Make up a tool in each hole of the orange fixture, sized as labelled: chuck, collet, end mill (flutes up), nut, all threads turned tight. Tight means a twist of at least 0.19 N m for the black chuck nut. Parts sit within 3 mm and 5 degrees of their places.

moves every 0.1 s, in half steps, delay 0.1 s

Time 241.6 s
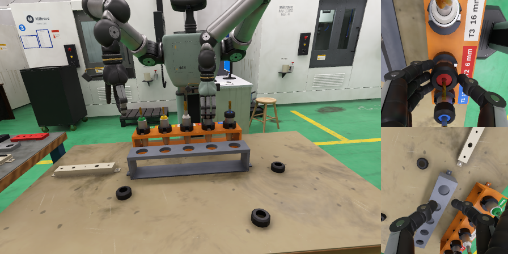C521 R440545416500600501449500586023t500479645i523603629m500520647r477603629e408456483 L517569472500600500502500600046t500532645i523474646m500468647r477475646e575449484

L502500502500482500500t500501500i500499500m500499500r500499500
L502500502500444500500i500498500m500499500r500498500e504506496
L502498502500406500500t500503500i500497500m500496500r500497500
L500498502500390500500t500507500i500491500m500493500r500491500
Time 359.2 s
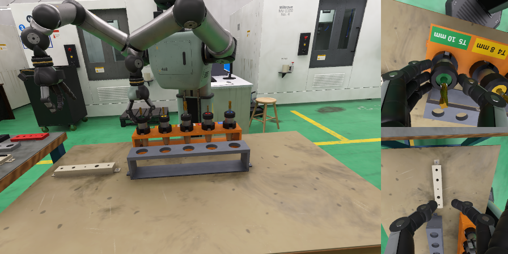C521 R374546433500600500489500599023t500479645i523603629m500520647r477603629e373456507 L442570468500600500598500521045t500531645i523471647m500468647r477471647e502472431

L500498502500610502500t500490498i500504499m500510498r500504499
L500498502500612500500t500492499e497476514
L500498504500612500500t500493499i500501500m500508499r500501500
L502498504500612502500t500494499m500507499
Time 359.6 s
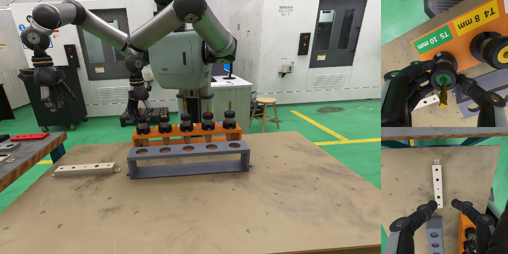C521 R374546432500600500489500599023t500479645i523603629m500520647r477603629e373456507 L443570467500600500584500446044t500530645i523475646m500468647r477476645e502467434

L502498504500612502500t500495499i500499501m500506499r500498501e498474516
L502498504500612500500t500496499m500505499
L502498504498614500500t500497499i500498500
L502498504500614502500m500504499r500499500e498476518
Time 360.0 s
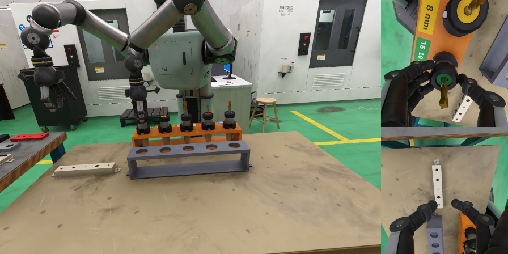C521 R374545432500600500489500599023t500479645i523603629m500520647r477603629e373456507 L443570467501600500516500401044t500531645i523475646m500469647r477475646e502461437

L502498504500612502500i500499500m500505499
L502498504500612500500t500494499
L502498504498612500500t500492499i500502500m500506500r500501500
L502498502500612502500t500491498m500506499r500502499e496474522
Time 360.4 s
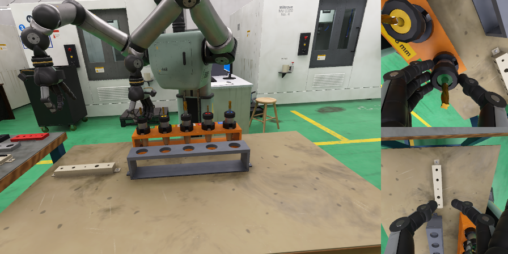C521 R374546432500600500489500599023t500479645i523603629m500520647r477603629e373456507 L443570468501600500436501423045t500532645i523473646m500469646r477474646e501456441

L502498504500612502500
L502498504498612500500t500493499m500506499r500501500
L502496504498612500500t500494499i500499500m500505499r500499500
L504498502500612502500t500495499e497478526
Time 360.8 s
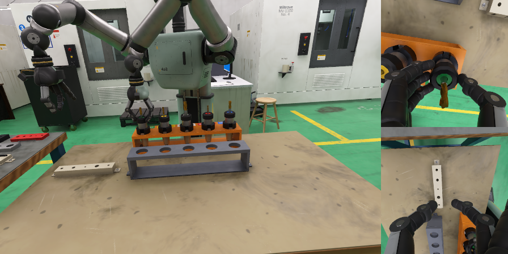C521 R374546432500600500489500599023t500479645i523603629m500520647r477603629e373456507 L442570468501600500400501498044t500531645i523475646m500469647r477475646e499450447

L504498502500614502500t500496499m500505499
L504496502498612500500i500499500
L502498502498610500500m500506499
L502498500500612500500
